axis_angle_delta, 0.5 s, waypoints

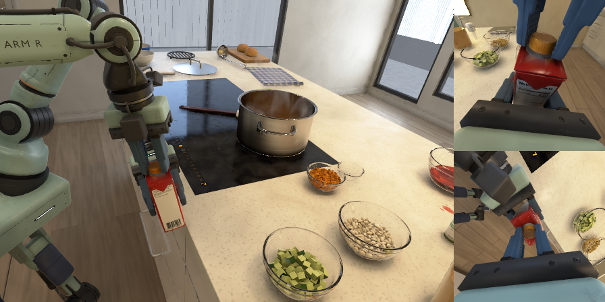R 407 73 171, 18 10 -98, 92 34 20, 26. L 428 78 83, 68 -66 -32, -73 -66 -20, 51. Camera 668 -309 479, -26 82 -51, 93 35 8

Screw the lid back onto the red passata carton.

right position: 0.0 0.0 -0.1; rotation: 0.18 0.09 -0.98 19.5; gripper: 0.0
left position: 0.0 0.0 0.1; rotation: -0.36 0.33 0.87 0.8; gripper: 4.5
